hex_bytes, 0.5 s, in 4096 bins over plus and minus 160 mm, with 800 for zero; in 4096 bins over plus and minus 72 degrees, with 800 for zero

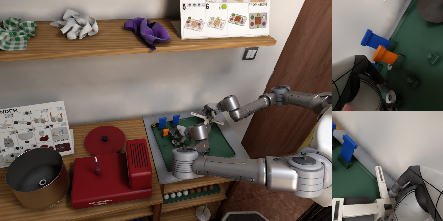R 331 1003 1037, -3 100 -3, -53 0 85, 18, tips 15 28 133, 17 77 135, 7 48 68, -11 46 60. L 130 1061 895, -41 91 -10, 30 4 -95, 11, tips 16 -33 135, 16 -73 136, 7 -48 70, -11 -46 62. Base. Camera 1915, 5 67 74, 100 -7 0

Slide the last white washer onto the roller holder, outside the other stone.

800800800800800800F758008008008008008008008008008008008007F38067D9800800800FEF80080D80780080080080080880F800800811800800800
